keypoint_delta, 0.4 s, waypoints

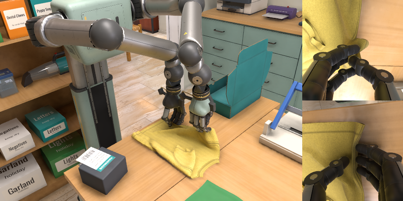R 45 684 923, -5 100 -5, 77 7 63, 10, tips 0 -15 145, 23 14 146, 0 13 146, -23 13 146. L 157 622 801, 11 99 9, 71 -14 69, 0, tips 0 2 143, 23 2 143, 0 -13 148, -23 3 143. Base. Camera 706, -4 52 85, 100 7 0

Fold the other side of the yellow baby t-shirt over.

R495500496518501514502498503t500507500i500493500m500493500r500493500 L500500500504499504497501497t500490495i500500500m500515495r500499501 B499501500
